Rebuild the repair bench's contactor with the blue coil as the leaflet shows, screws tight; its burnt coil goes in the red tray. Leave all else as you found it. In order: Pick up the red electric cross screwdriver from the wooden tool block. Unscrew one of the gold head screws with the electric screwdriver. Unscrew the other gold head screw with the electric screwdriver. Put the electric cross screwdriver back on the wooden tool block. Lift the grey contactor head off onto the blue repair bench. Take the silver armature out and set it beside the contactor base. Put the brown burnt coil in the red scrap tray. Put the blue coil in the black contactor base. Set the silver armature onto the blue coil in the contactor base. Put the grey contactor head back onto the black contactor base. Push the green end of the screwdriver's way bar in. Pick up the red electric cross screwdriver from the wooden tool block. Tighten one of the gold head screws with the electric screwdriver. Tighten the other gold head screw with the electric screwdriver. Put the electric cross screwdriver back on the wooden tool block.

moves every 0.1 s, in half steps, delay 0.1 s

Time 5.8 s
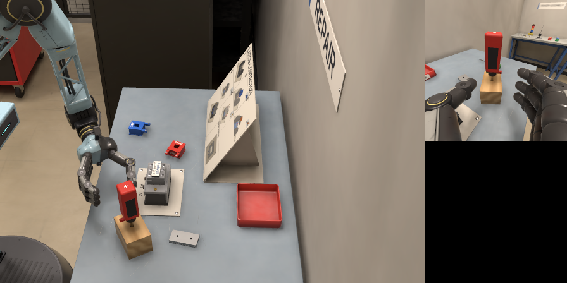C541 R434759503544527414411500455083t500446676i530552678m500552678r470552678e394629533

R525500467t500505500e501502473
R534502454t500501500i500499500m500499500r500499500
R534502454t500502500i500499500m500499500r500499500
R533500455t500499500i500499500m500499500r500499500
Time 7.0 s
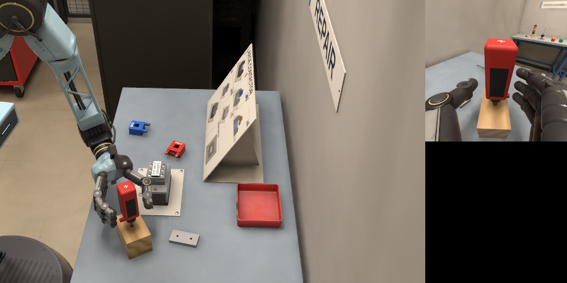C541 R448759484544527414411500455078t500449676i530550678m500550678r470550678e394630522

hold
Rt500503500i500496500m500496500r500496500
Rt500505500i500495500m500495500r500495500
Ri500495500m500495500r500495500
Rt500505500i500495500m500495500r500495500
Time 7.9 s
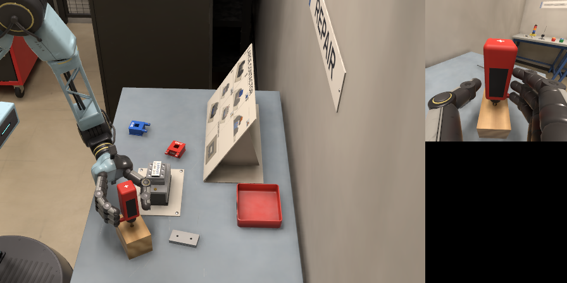C541 R448759484544527414411500455059t500457676i530540678m500540678r470540678e394630522

Rt500506500i500495500m500495500r500499500
Rt500506500i500495500m500495500
Rt500506500i500495500m500495500r500501500
Rt500506500i500495500m500495500
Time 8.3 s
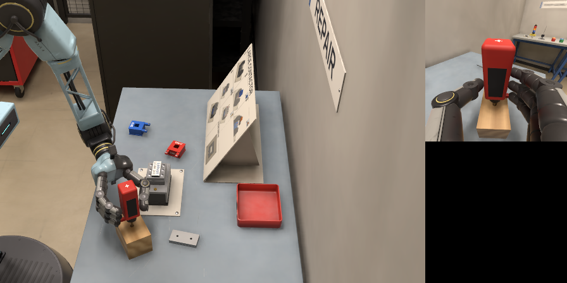C541 R447759484544527414411500455047t500464676i530534678m500534678r470540678e394630522

Rt500506500i500495500m500495500
Rt500506500i500495500m500495500
Rt500501500i500495500m500495500
Rt500505498i500498499m500498499r500497499
Rt500515495i500494498m500494498r500493499
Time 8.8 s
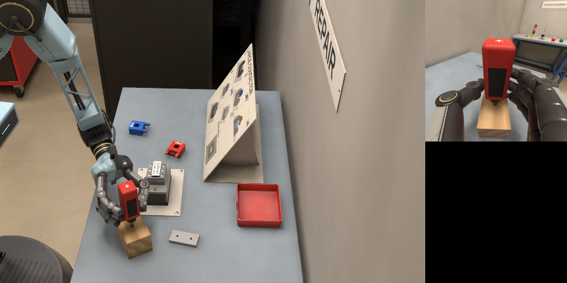C541 R448759484544527414411500455039t500467677i530530678m500530678r470540678e394630522

Rt500523492i500490497m500490497r500489498
Rt500524492i500488497m500488497r500488498
Rt500523492i500487497m500487497r500488498
Ri500486496m500486496
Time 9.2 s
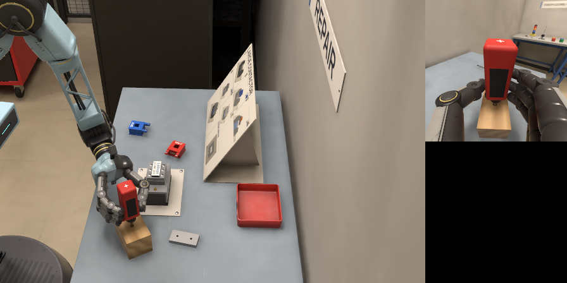C541 R448759484544527414411500455036t500471675i530530678m500530678r470533677e394630522

Rm500485496r500496499
hold
R499492498
R500478497e479482494
R500458497501500502500e462466495
R500440500e444452502
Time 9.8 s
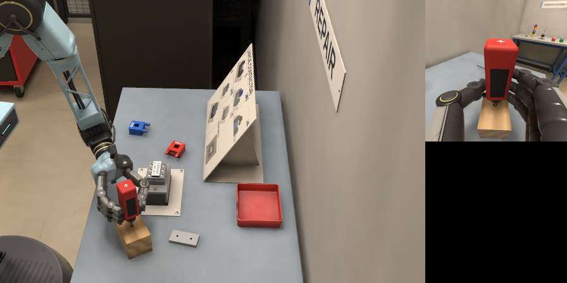C541 R448757484544527414411500455036t500471675i530530678m500530678r470531677e390627521

R500428500e434446508
R500424500e430448509
R502428506
R508436519
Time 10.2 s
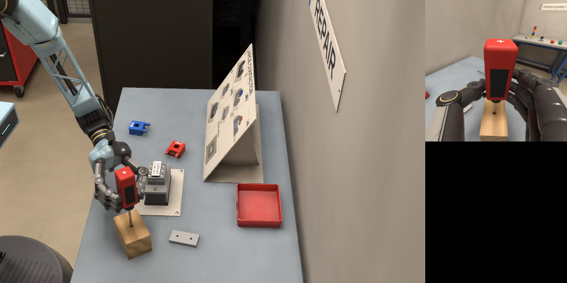C541 R448745484544528414411500455036t500471675i530530678m500530678r470532677e380618522

R517458546
R528484572
R535502590
R539504598e539524532
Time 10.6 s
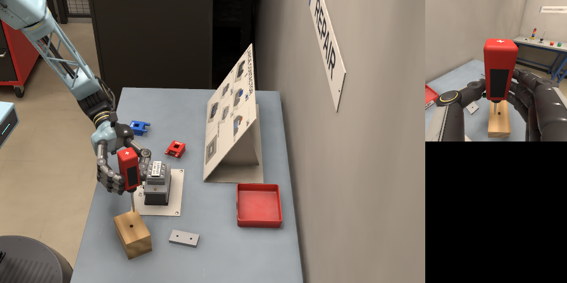C541 R452736495544528415411500454036t500471675i530530678m500530678r470532677e376615529

R535498596e535524530
R534494591
R529498577
R521510558
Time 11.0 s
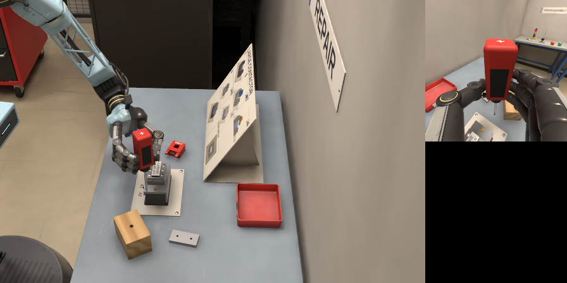C541 R459736514543528414411500455036t500471675i530530678m500530678r470532677e382619535

R513522531
R506528513
R500522503
hold
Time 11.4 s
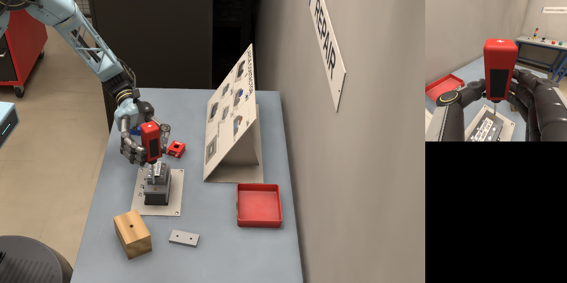C541 R461740520543528414411500455036t500471675i530530678m500530678r470532677e386623537

hold
hold
hold
R503506500
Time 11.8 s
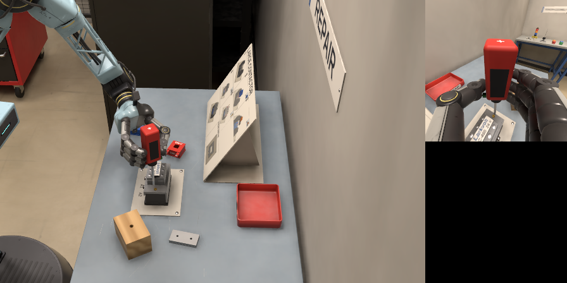C541 R461741520544528414411500455036t500471675i530530678m500530678r470532677e387623538

R506510501
R504512499
R502510499
hold
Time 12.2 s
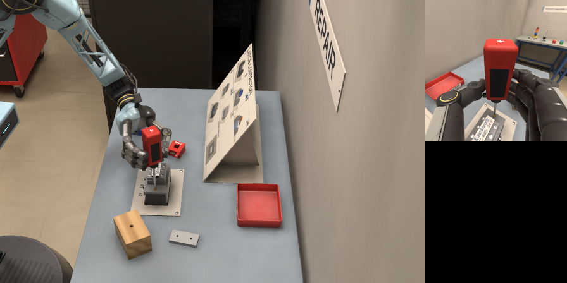C541 R462743520544528414411500455036t500471675i530530678m500530678r470532677e389625538

hold
hold
R498498501
hold
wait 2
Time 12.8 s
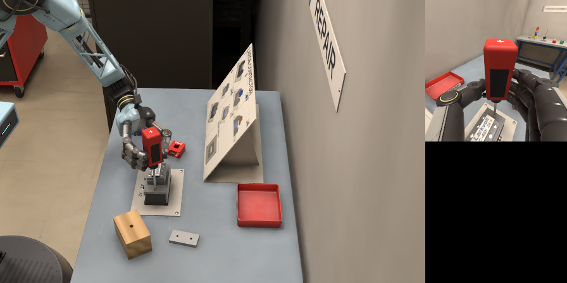C541 R462744520544528414411500454036t500471675i530530678m500530678r470532677e390625538

R498502501
R498506501t500521493i500485496m500484495
R500510500
R500510500
R500512500
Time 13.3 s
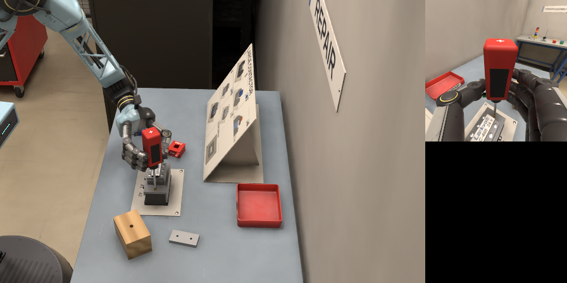C541 R462744520544527414411500454036t500471675i530530678m500530678r470532677e390626538

hold
hold
Rt500522492i500487497m500487497r500495499
R500510500
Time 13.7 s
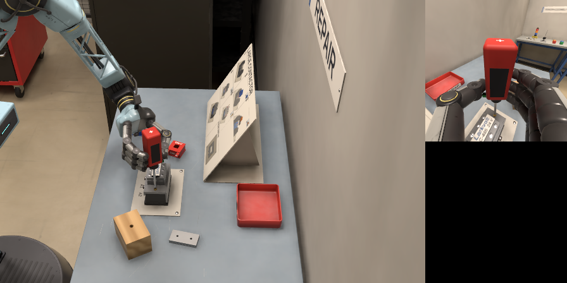C541 R462744520544527414411500455036t500471675i530530678m500530678r470531677e391626539

hold
hold
hold
hold
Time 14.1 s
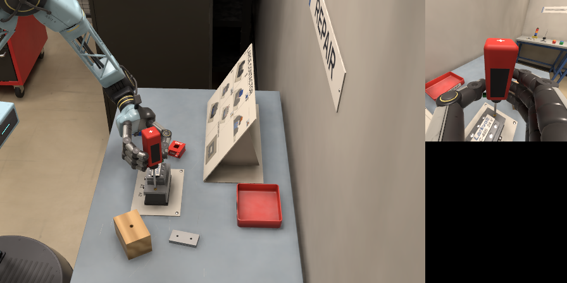C541 R462744521544527414411500455036t500471675i530530678m500530678r470532677e391626539

R500510500
hold
hold
hold
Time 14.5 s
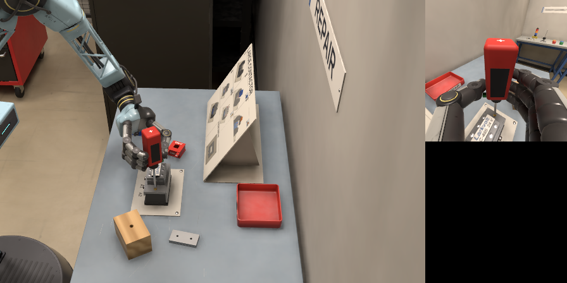C541 R462744521544527414411500455036t500471675i530530678m500530678r470532677e390626539

R499510498
hold
hold
R500510500
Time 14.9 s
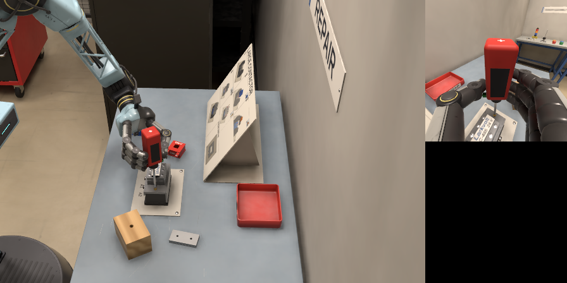C541 R461744520544527414411500455036t500471675i530530678m500530678r470532677e390626539

hold
hold
hold
hold
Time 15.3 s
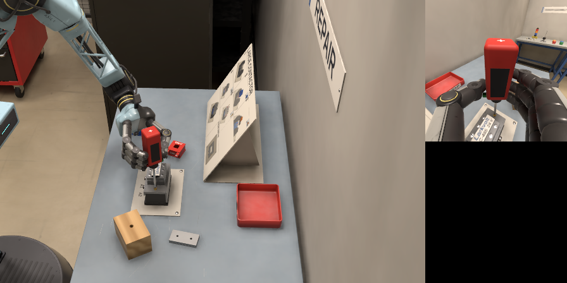C541 R461744521544527414411500455036t500471675i530530678m500530678r470532677e390626539

hold
hold
hold
hold
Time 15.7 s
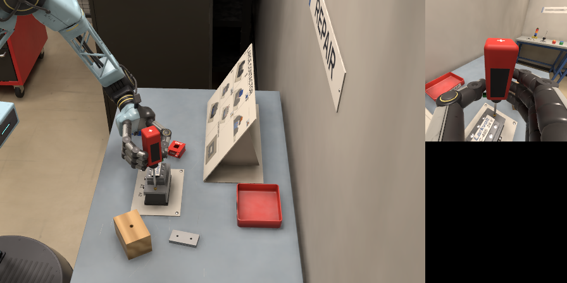C541 R461744521544527414411500455036t500471675i530530678m500530678r470532677e390626539

hold
hold
hold
hold
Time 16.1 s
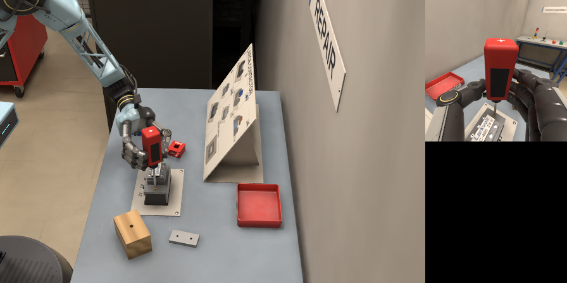C541 R462744521544527414411500455036t500471675i530530678m500530678r470532677e390626539

hold
hold
hold
hold
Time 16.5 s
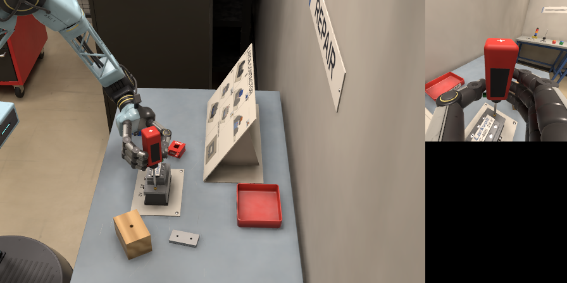C541 R462744521544527414411500455036t500471675i530530678m500530678r470532677e390626539

hold
hold
hold
hold
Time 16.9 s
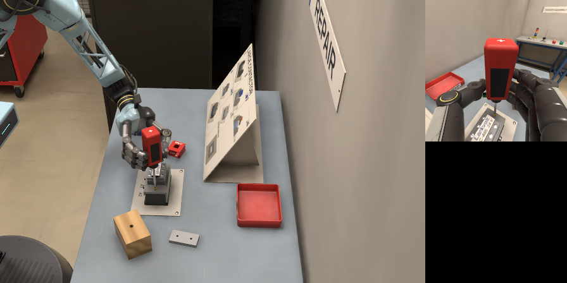C541 R462744521544527414411500455036t500471675i530530678m500530678r470532677e390626539

R500496500
R500478500e481486490
R500452497
R500434503
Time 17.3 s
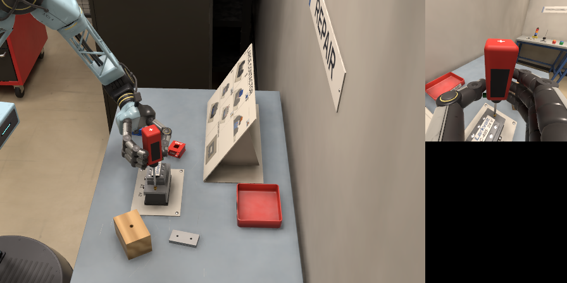C541 R462739521544528414411500454036t500471675i530530678m500531678r470532677e386623537

R500442531
R502462563
R504482590
R503494598e525520539
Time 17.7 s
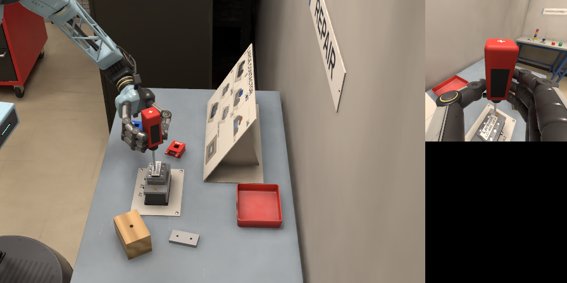C541 R462731529544528415411500454036t500471675i530530678m500531679r470532677e381619539

R504508590
R505518569
R502532540
R500542516
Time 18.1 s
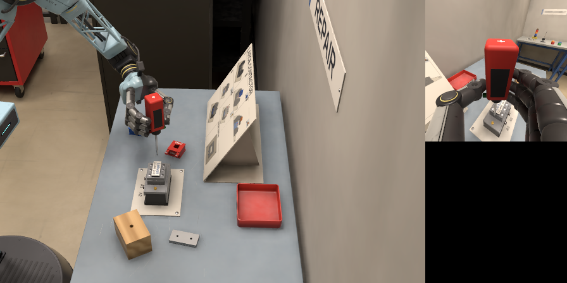C541 R462734546544528414411500455036t500471675i530530678m500531679r470532677e388625548

R500544500
R499534498
R498518501
hold
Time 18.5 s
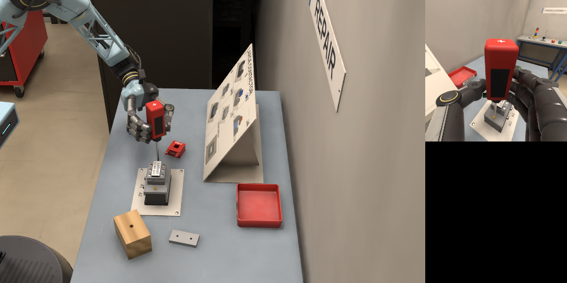C541 R462741546544527414411500455036t500471675i530530678m500531679r470532677e392629550

hold
hold
R500504500
R502508499
R502512499
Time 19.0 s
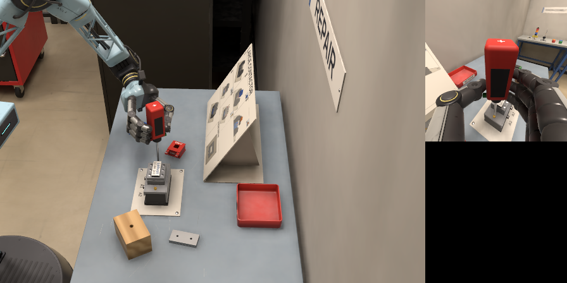C541 R462742546544528414411500454036t500471675i530530678m500531679r470532677e393630550

R500508497
R499504498
hold
hold
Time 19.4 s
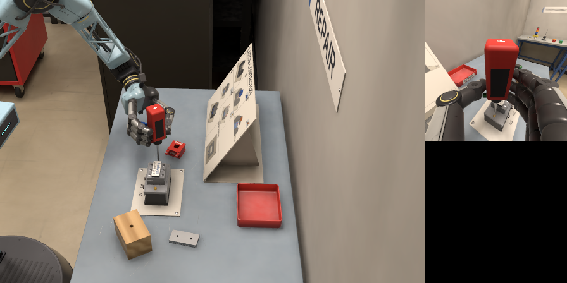C541 R463744546544528414411500454036t500471675i530530678m500531679r470532677e394631550

R500504500
R500510500
R500512500e512512495
R500514500
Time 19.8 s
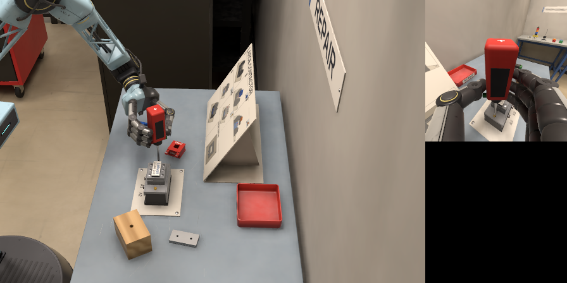C541 R463744546544527414411500454036t500471675i530530678m500531678r470532677e394631551

hold
hold
hold
hold
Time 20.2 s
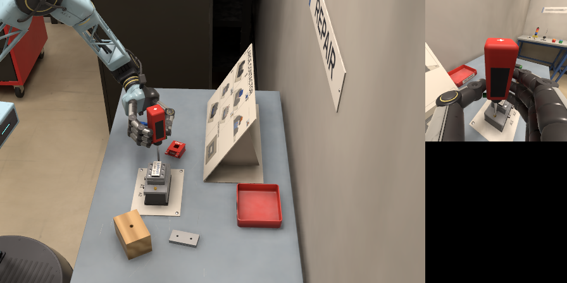C541 R463744546544527414411500455036t500471675i530530678m500531678r470532677e395632550

hold
hold
hold
hold
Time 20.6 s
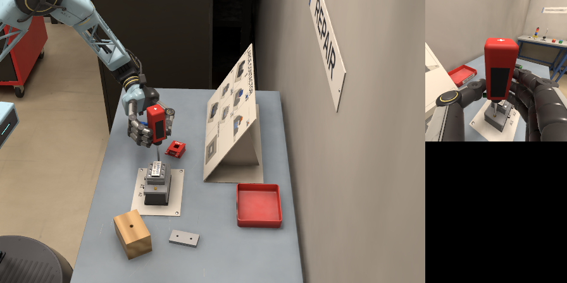C541 R463744546544527414411500455036t500471675i530530678m500531678r470532677e395632550

hold
hold
R499512498
hold
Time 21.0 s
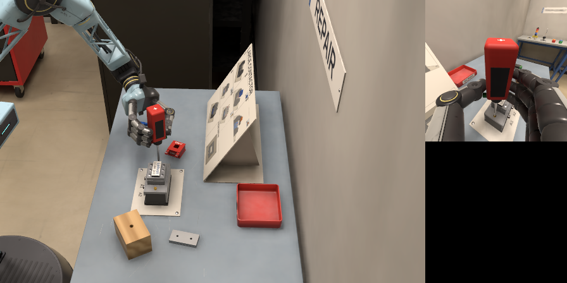C541 R463744546544527414411500455036t500471675i530530678m500531678r470532677e395632550

hold
hold
R498514501
hold
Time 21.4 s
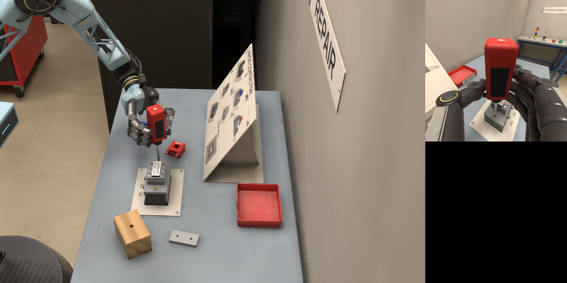C541 R463744546544527414411500455036t500471675i530530678m500531678r470532677e395632550

hold
R500514500
hold
R500514500
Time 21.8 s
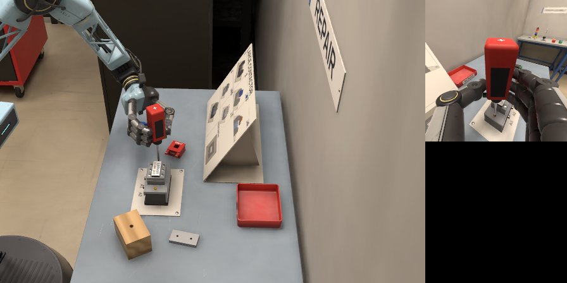C541 R463744546544527414411500455036t500471675i530530678m500531678r470532677e395632550

hold
hold
hold
hold
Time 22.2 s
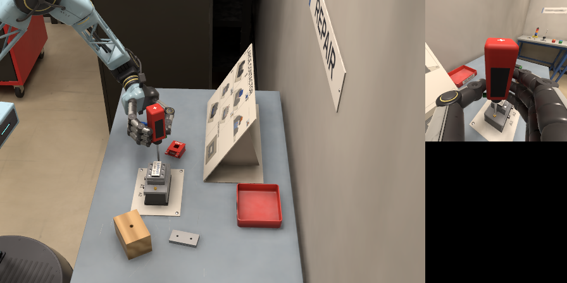C541 R463743546544527414411500455036t500471675i530530678m500531678r470532677e395631550

hold
hold
hold
hold
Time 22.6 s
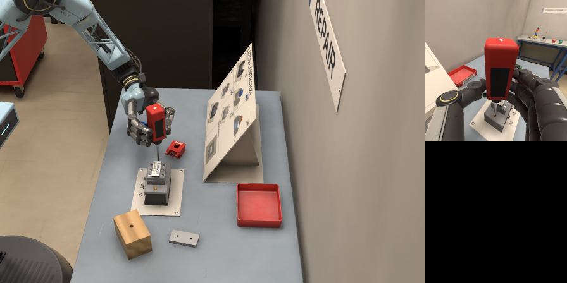C541 R463743546544527414411500455036t500471675i530530678m500531678r470532677e395631550

hold
hold
hold
hold
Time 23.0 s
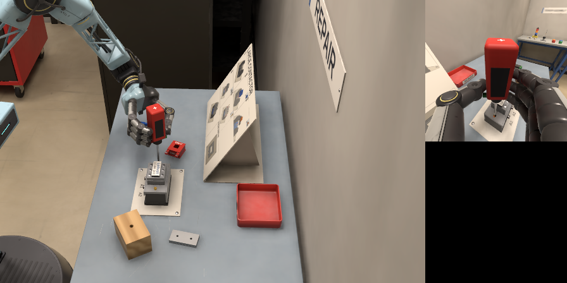C541 R463743546544527414411500455036t500471675i530530678m500531678r470532677e395631550

hold
hold
hold
hold
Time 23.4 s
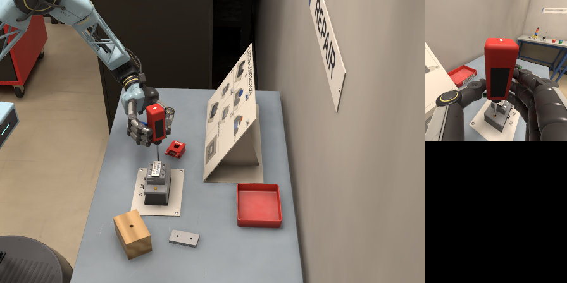C541 R463743546544527414411500455036t500471675i530530678m500531678r470532677e395631550

hold
hold
hold
R500502500
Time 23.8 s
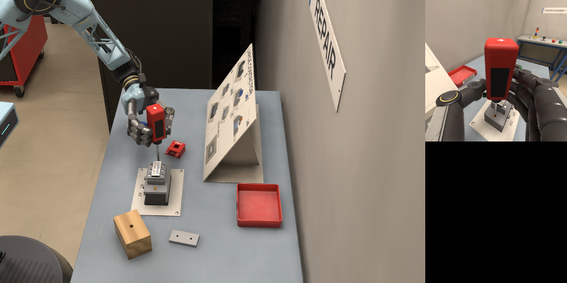C541 R463743546544527414411500455036t500471675i530530678m500531678r470532677e395631550

R499490498
R499476498
R497460500
R496446495
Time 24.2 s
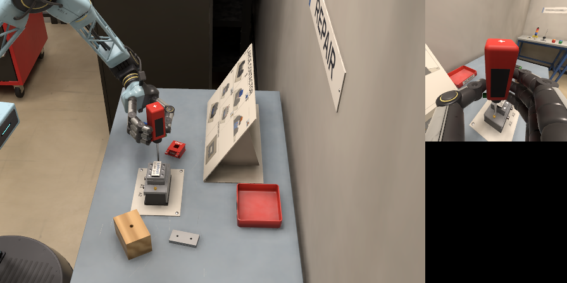C541 R463740546544528414411500454036t500471675i530530678m500531679r470532677e393630549

R494442484
R489456452
R481478420502502499500e467470460
R476494398500504500500
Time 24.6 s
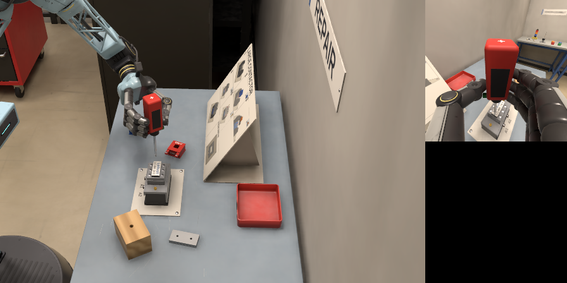C541 R461731540544528414411500455036t500471675i530530678m500531679r470532677e385622546

R475498394500504500500
R475498397500504500500
R475498397
R475498394500504500500
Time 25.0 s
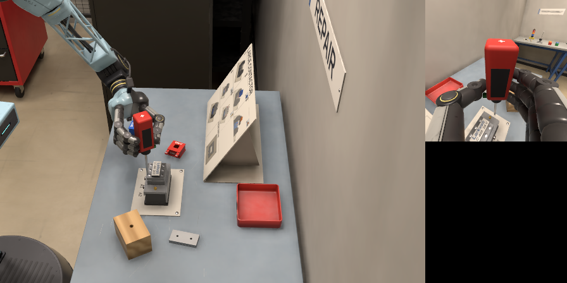C541 R456731516542528413410500457036t500471675i530530678m500531679r470532677e377616536

R473498395e473484458
R475500397500504500500
R476500398
R477504413500502500500
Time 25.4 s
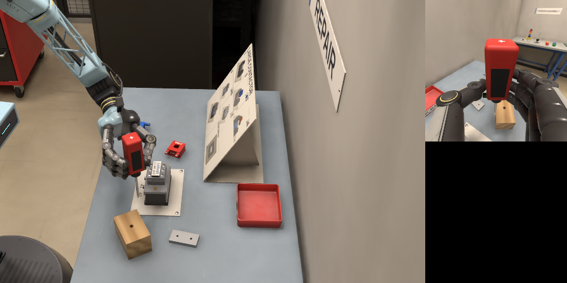C541 R451731494540528412409500459036t500471675i530530678m500531679r470532677e372612528

R480514431500502500500
R490530456
R496542480
R498542494
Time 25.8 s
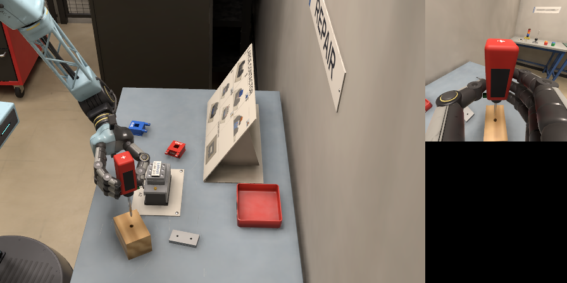C541 R449735484539528412409500460036t500471675i530530678m500531679r470532677e372613524

R497532500
R498516501
hold
hold
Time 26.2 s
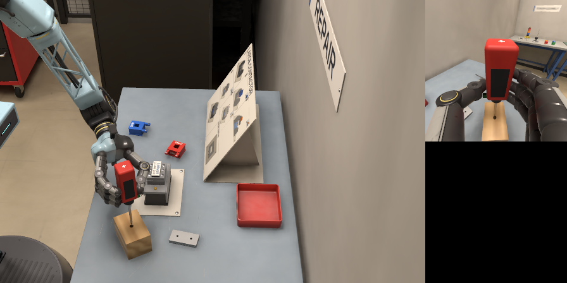C541 R448741484539528412408500460036t500471675i530530678m500531679r470532677e378617524

hold
R500508503
R497518505e518514493
R498524504
R498528501
